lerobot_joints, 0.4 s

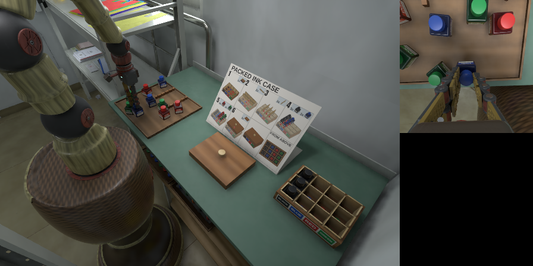R joints -60 -8 40 119 0 29 40, 212 320 105, 0 0 -100, 34 -94 0, 25. Torso joints 263. Base. Camera 231 -543 715, 23 66 -72, 94 -35 -2
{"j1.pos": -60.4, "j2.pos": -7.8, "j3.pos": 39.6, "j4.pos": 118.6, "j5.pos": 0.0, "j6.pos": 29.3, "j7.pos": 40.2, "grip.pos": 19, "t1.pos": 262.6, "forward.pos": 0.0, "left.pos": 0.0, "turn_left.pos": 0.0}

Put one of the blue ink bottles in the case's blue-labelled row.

{"j1.pos": -54.8, "j2.pos": -14.8, "j3.pos": 33.6, "j4.pos": 121.1, "j5.pos": 0.0, "j6.pos": 40.1, "j7.pos": 34.6, "grip.pos": 11, "t1.pos": 262.6, "forward.pos": 0.0, "left.pos": 0.0, "turn_left.pos": 0.0}
